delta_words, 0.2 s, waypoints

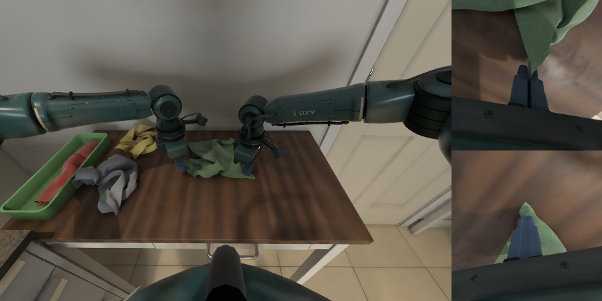R 68 420 370, 1 100 0, -50 0 -86, 0. L -133 390 362, 0 100 1, 38 1 -92, 2. Base. Head 0 42. Camera 1284, 0 67 74, 100 0 0

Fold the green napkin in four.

R down 1 tipaway 0 open 4 L left 8 down 2 away 1 cw 7 open 1 B500500500
